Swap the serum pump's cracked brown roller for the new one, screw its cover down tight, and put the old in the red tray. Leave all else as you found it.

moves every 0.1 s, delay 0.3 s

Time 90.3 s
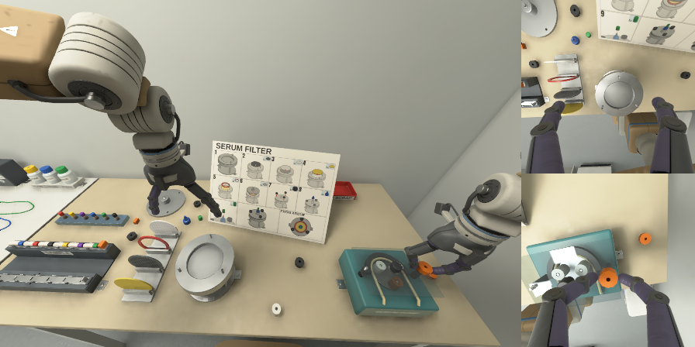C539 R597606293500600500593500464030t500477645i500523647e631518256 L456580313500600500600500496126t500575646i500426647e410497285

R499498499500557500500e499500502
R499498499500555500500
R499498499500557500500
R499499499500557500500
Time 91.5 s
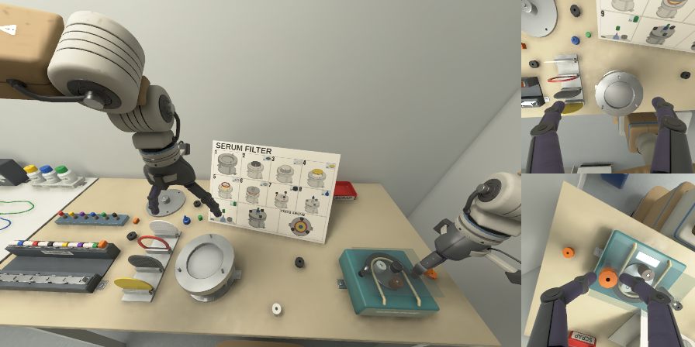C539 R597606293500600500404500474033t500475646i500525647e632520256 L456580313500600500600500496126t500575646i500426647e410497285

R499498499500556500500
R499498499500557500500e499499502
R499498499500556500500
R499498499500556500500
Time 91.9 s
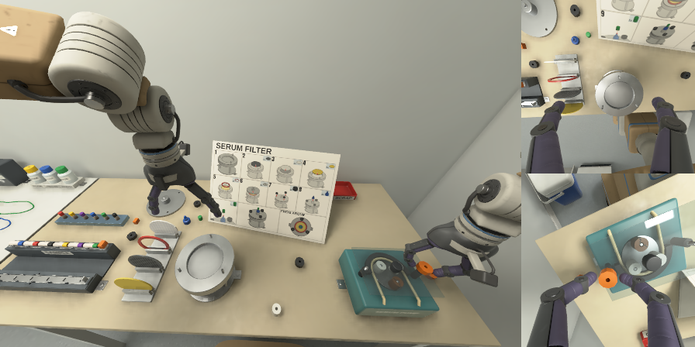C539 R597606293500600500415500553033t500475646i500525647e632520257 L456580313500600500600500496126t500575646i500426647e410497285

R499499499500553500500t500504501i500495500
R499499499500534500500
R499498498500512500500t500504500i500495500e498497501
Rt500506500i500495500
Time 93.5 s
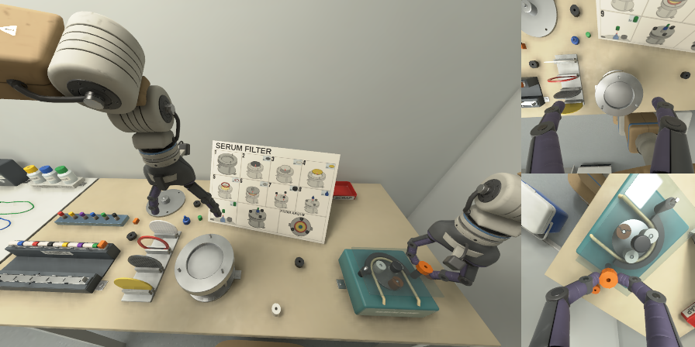C539 R597606293500600500435500576020t500482645i500519646e632520256 L456580313500600500600500496126t500575646i500426647e410497285

R498498499500444500500
R498497499500445500500
R498498499500445500500
R498498499500444500500e498497502
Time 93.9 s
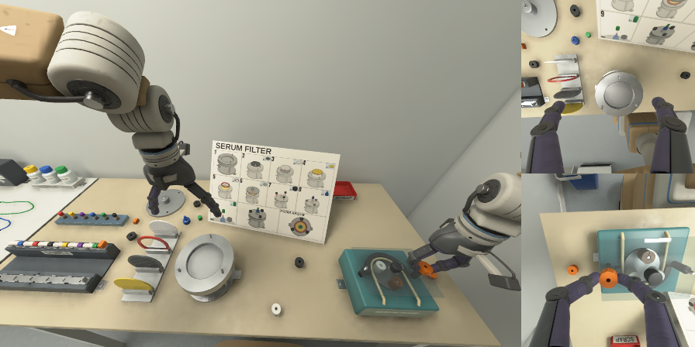C539 R597606293500600500400500500020t500482645i500518646e631520256 L456580313500600500600500496126t500575646i500426647e410497285

R498497499500443500500
R499498499500444500500
R499498499501443500500e499497500
R498497498501444500500
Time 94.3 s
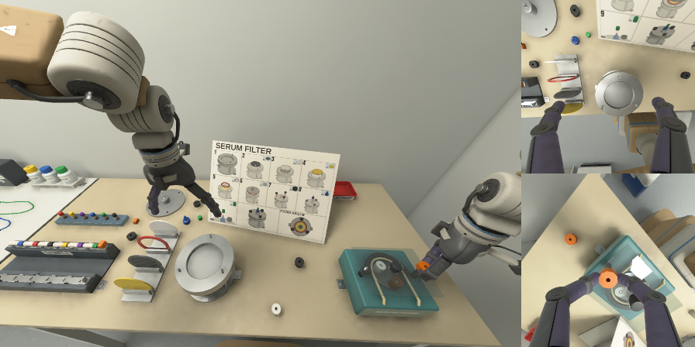C539 R597606293500600500432500427020t500481645i500518646e631519257 L456580313500600500600500496126t500575646i500426647e410497285

R499498498500444499500
R499498499500444499500
R499497499500443500500e498497501
R499498499500444500500
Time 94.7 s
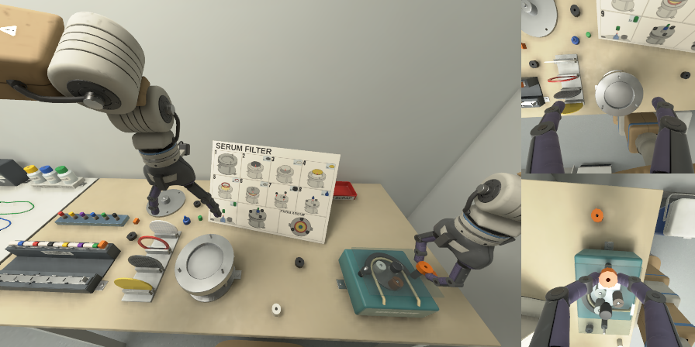C539 R597607293500600500509500400020t500481645i500518646e631518256 L456580313500600500600500496126t500575646i500426647e410497285

R499498499500444500500
R499498499500443500500
R499498499500444500500e498496501
R499498499500444500500
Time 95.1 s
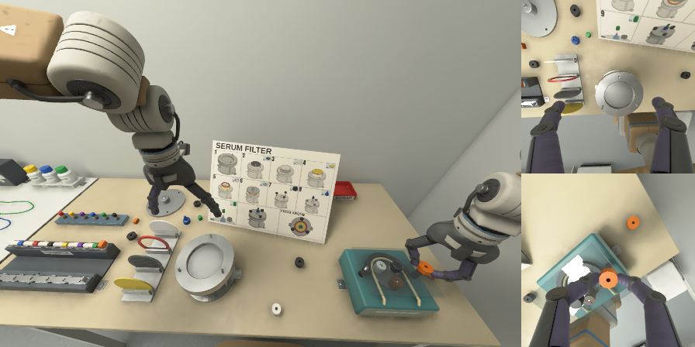C539 R597606293500600500580500441020t500482645i500518646e631517257 L456580313500600500600500496126t500575646i500426647e410497285

R499497499500445500500
R499497499500447500500t500520491i500470485
R499498499500467500500t500507498i500489497
R499498499500492500500t500499500i500501500
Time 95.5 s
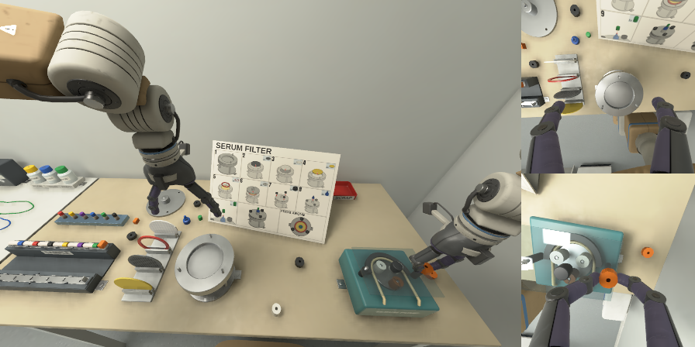C539 R597606293500600500598500520020t500482645i500518646e630516257 L456580313500600500600500496126t500575646i500426647e410497285

R499498499500522500500t500497500i500503500e499497501
R499498499500545500500t500496500i500504500
R499498499500555500500
R499499498500556500500
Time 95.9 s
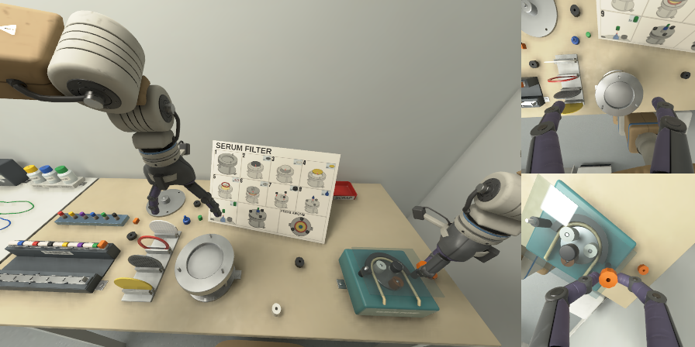C539 R597606293500600500586500551024t500480646i500520647e631517257 L456580313500600500600500496126t500575646i500426647e410497285

R499499498501556500500t500499500i500502500e499500501
R499499499501557500500t500499500
R499498499500556500500t500499500
R499498499500555500500t500499500
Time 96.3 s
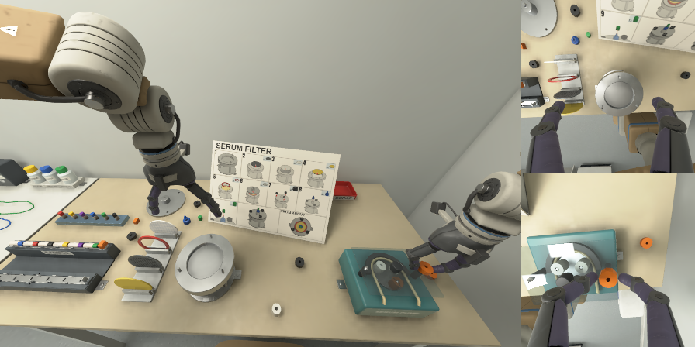C539 R597606293500600500597500475030t500476646i500523647e631517256 L456580313500600500600500496126t500575646i500426647e410497285

R499498499500557500500e498500503
R499498499500556500500t500499500
R499498499500557500500
R499499499500556500500
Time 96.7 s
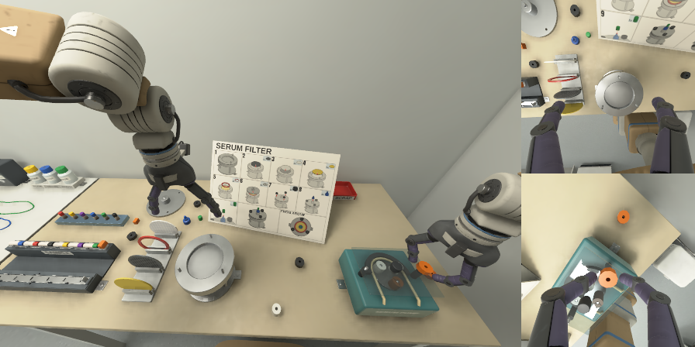C539 R597606293500600500546500411033t500475646i500525647e631518256 L456580313500600500600500496126t500575646i500426647e410497285

R499499499500556500500e498499502
R499498499500556500500
R499498499500556500500
R499498499500555500500
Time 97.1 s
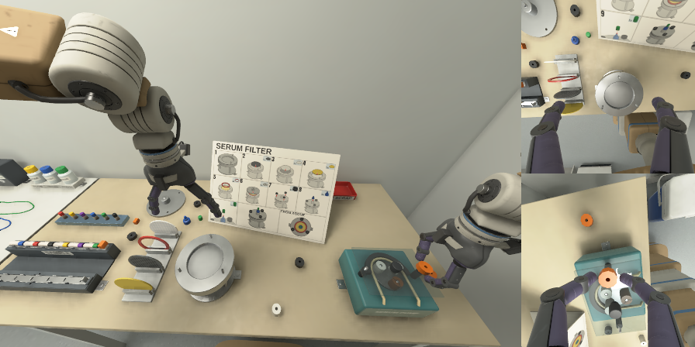C539 R597606293500600500465500407034t500475646i500525647e632519256 L456580313500600500600500496126t500575646i500426647e410497285

R499499499500556500500e498499503
R499499499500557500500
R499498499500556500500
R499498499500557500500
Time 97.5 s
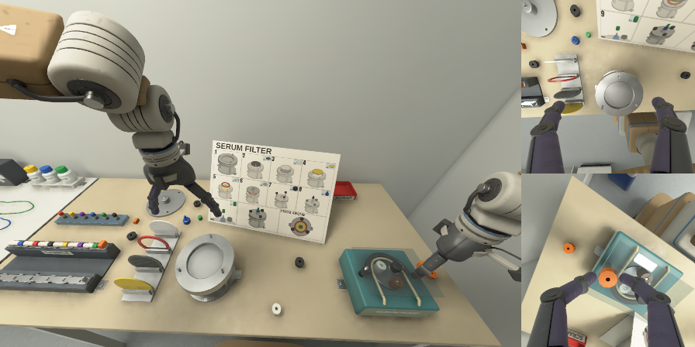C539 R597606293500600500407500464034t500475646i500525647e632519256 L456580313500600500600500496126t500575646i500426647e410497285

R499498499500556500500e500500501
R499499498500556500500
R499499498500556500500
R499498499500556500500
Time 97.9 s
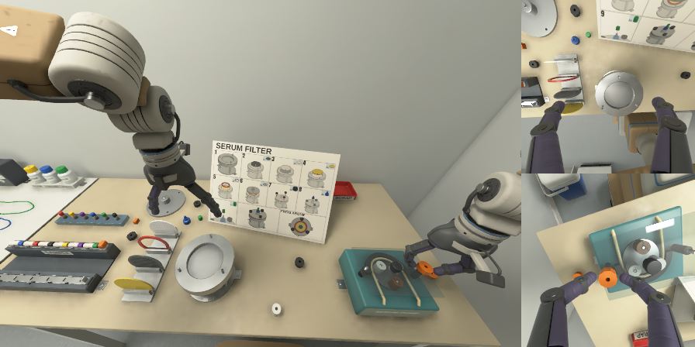C539 R597606293500600500411500545034t500475646i500525647e632520257 L456580313500600500600500496126t500575646i500426647e410497285

R499498500501556500500e499498501
R499499499500552500500t500504500i500495500
R499498499500534500500
R499498499500513500500t500504500i500495500
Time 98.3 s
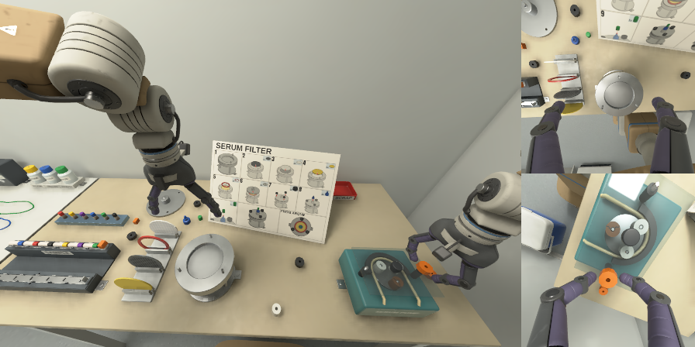C539 R597606293500600500473500596034t500475646i500525647e632521257 L456580313500600500600500496126t500575646i500426647e410497285

Rt500504500i500495500
Rt500499500i500499500
Rt500509497i500485494
Rt500520492i500471486
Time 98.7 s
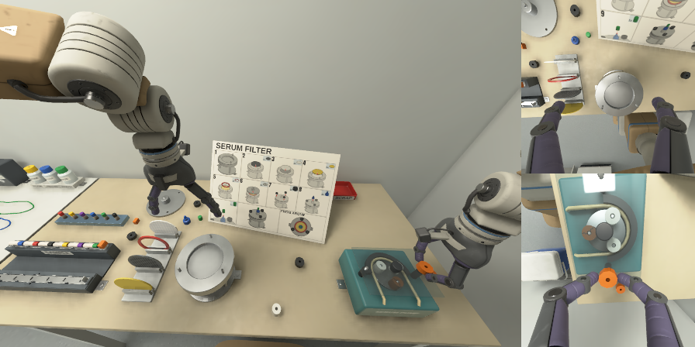C539 R597606293500600500514500599026t500478646i500521647e632520257 L456580313500600500600500496126t500575646i500426647e410497285

R499499498500496500500t500527487i500462478
R499498498500477500500
R499498499500456500500t500526488i500462479
R499498499500446500500t500525488e498497502
R499498499500443500500
R499498499500443500500
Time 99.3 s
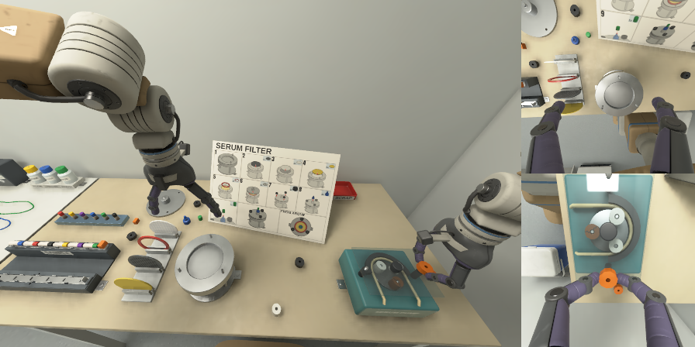C539 R597606293500600500499500600020t500481645i500518646e632521256 L456580313500600500600500496126t500575646i500426647e410497285

R499498499500443500500
R499498499501444500500e498497501
R499498499501444499500
R499498499500444499500
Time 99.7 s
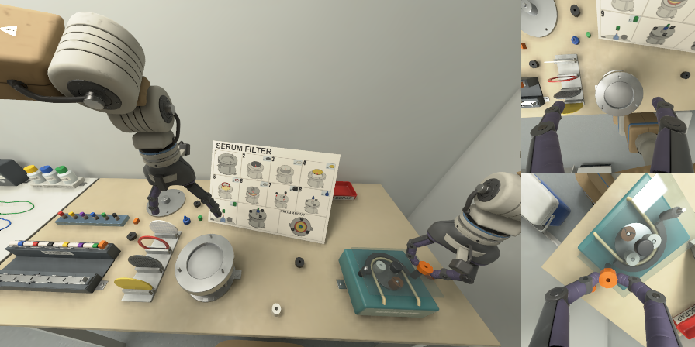C539 R597606293500600500426500567020t500481645i500518646e632520257 L456580313500600500600500496126t500575646i500426647e410497285

R499498499500444500500e497497502
R499498499500444500500
R499498499500443500500
R498498499500444499500
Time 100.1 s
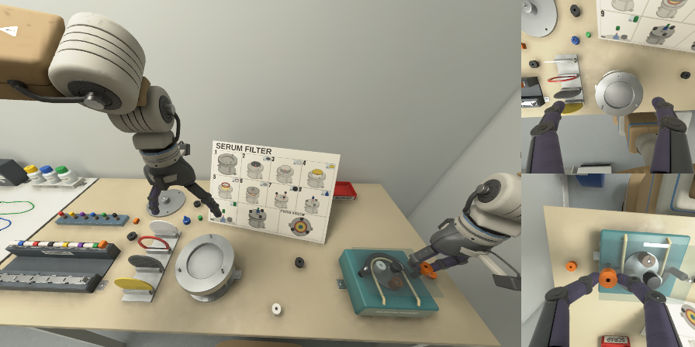C539 R597606293500600500401500490020t500481645i500518646e632520257 L456580313500600500600500496126t500575646i500426647e410497285

R498498499500444499500e498497503
R499498499500444500500
R499498499500444500500e500498500
R499498499500443500500
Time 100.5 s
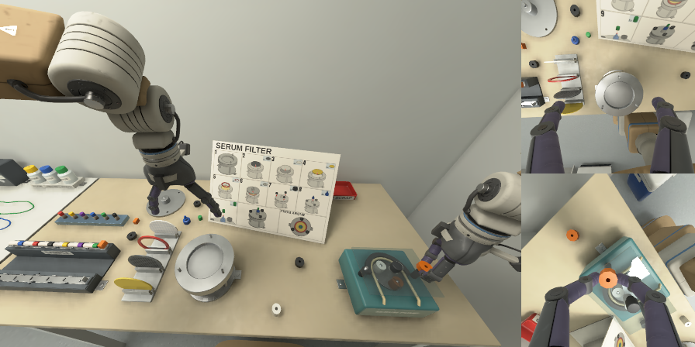C539 R597606293500600500440500420020t500481645i500518646e631519257 L456580313500600500600500496126t500575646i500426647e410497285

R499498499500444500500e498496501
R498498499500445500500
R498498499501443500500
R499498499500443500500
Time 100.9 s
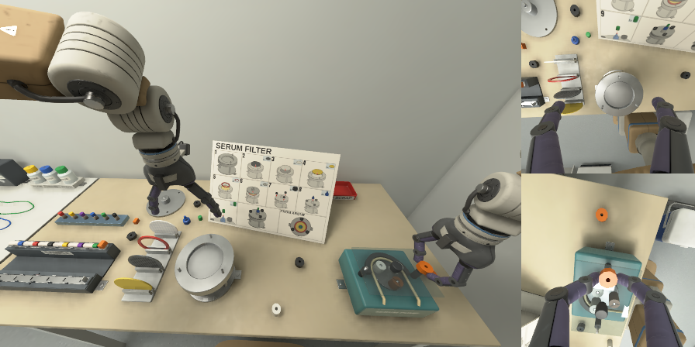C539 R597606293500600500521500402020t500481645i500518646e631518257 L456580313500600500600500496126t500575646i500426647e410497285

R499498499500443500500e498496501
R498498499500444500500
R498498499500444500500
R499498499500444500500
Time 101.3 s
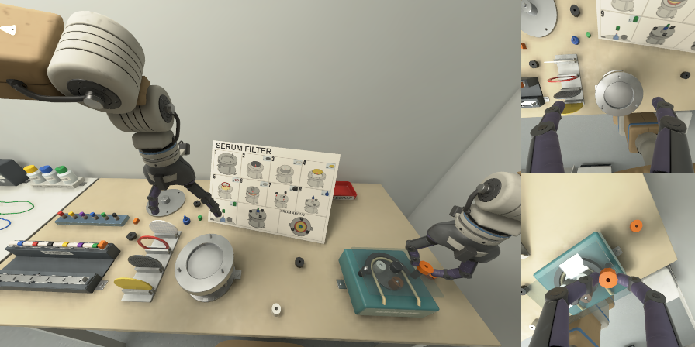C539 R597606293500600500586500449020t500481645i500518646e631518257 L456580313500600500600500496126t500575646i500426647e410497285

R499498499500449500500t500519492i500470486e500497500
R499498499500467500500t500507498i500489497
R499498499500491500500t500499500i500501500
R499498499500521500500t500497500i500503500
